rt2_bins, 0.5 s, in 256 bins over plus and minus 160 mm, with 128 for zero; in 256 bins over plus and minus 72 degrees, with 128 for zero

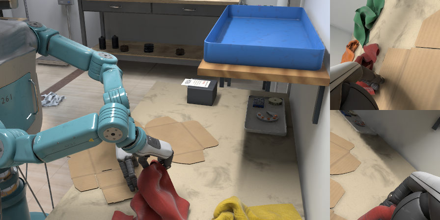R 687 -171 78, -11 20 -97, 90 44 -1, 0, tips 16 32 123, 21 46 124, 7 45 124. L 607 -115 15, 32 8 -94, -30 95 -2, 96, tips 15 10 122, 22 -108 123, 4 -107 125. Base. Camera 908 -896 621, -23 87 -43, 97 26 -1

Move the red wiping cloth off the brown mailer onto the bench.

0 128 128 134 128 128 128 255 128 128 128 128 128 128 128 128 128 127 131 125 138 131 128 23 128 128 128 127 128 128 128 129 128 128 128 128
